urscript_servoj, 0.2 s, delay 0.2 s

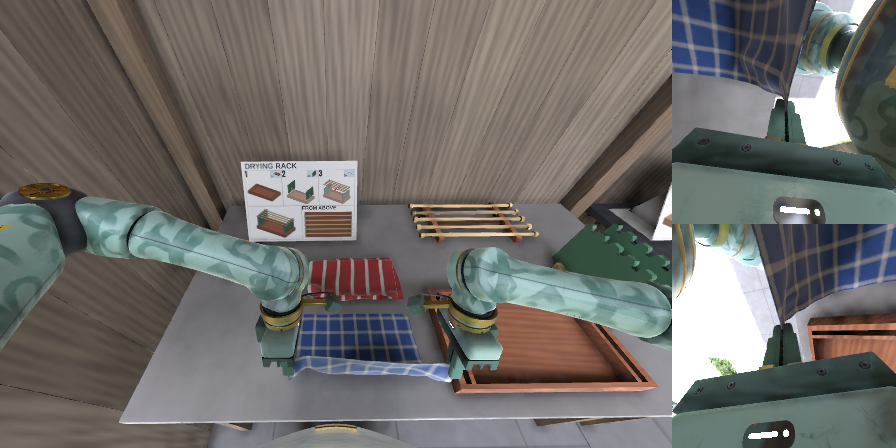R joints 56 56 -77 131 124 -118 23, 231 -219 181, -38 0 -93, 93 0 -38, 2. L joints 88 27 -111 123 120 -84 26, 236 88 181, -37 0 -93, -93 0 37, 2. Torso joints 445. Base. Head 0 44. Camera 117 0 665, 72 0 -69, 0 -100 0
servoj([0.9769, 0.9859, -1.3480, 2.2907, 2.1587, -2.0532, 0.4071]) # right
rq_move(251) # right
servoj([1.5315, 0.4774, -1.9448, 2.1390, 2.0896, -1.4701, 0.4478]) # left
rq_move(251) # left
set_torso([0.445])
set_base([0.000, 0.000, 0.0000])
set_head([0.0003, 0.7672])

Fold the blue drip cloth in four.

servoj([0.8315, 0.8991, -1.2770, 2.1436, 1.7414, -1.9309, 0.2178]) # right
rq_move(254) # right
servoj([1.4488, 0.4773, -1.9906, 2.0404, 1.7260, -1.4270, 0.4735]) # left
rq_move(255) # left
